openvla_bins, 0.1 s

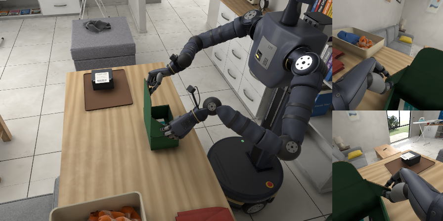R -79 -100 1253, -37 93 0, -87 -35 35, 0, tips 15 35 125, 16 58 126, 6 44 74, -10 40 66, -22 39 59. L -9 75 1060, -62 25 75, 55 -54 64, 2, tips 15 -31 124, 16 -53 126, 7 -43 74, -10 -40 66, -22 -40 59. Base. Camera 927, 3 -74 -67

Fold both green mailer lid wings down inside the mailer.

128 128 128 128 128 128 1 128 129 128 128 127 128 128 128 128 128 128 128 128 128 128 128 128 128 128 128 128 0 128 127 128 129 129 129 128 128 128 128 128 128 128 128 128 128 128 128
